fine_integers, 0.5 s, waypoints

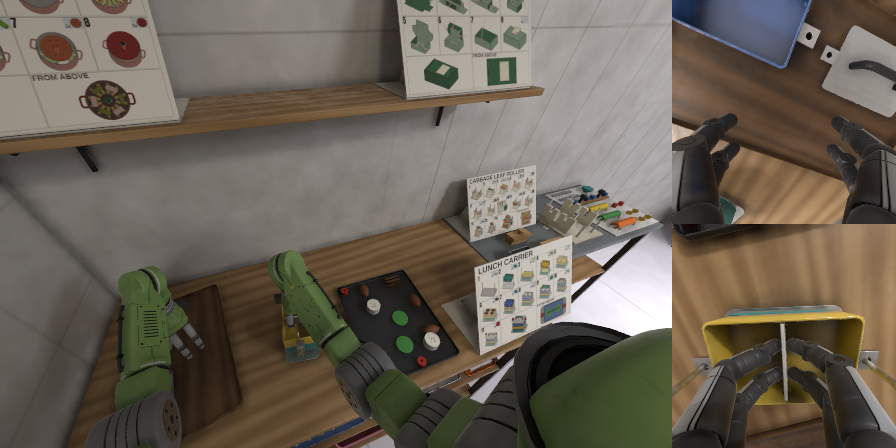R 552 -47 939, 1 -1 -100, -99 16 -1, 4, tips 18 -10 147, 18 10 148, -18 11 147, -18 -9 146. L 593 284 951, 0 0 -100, 86 52 0, 105, tips 18 61 147, 18 -60 147, -18 -61 147, -18 61 147. Base. Camera 115 -26 1689, 72 -25 -65, -32 -95 0
55231,-4748,93945,20323,-23912,250,411,1847,-983,14708,1842,1028,14776,-1842,1111,14710,-1842,-897,14609,59348,28376,95108,15446,27356,-13,10499,1838,6076,14675,1842,-6023,14716,-1842,-6091,14659,-1842,6071,14652,0,0,0

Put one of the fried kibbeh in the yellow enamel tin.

55258,-4762,93882,20323,-23911,251,3245,1847,-2417,14690,1842,2449,14657,-1842,2418,14689,-1842,-2402,14688,59340,28396,95106,15449,27360,0,10534,1838,6174,14765,1842,-5994,14706,-1842,-5957,14716,-1842,6105,14646,9,-30,-2
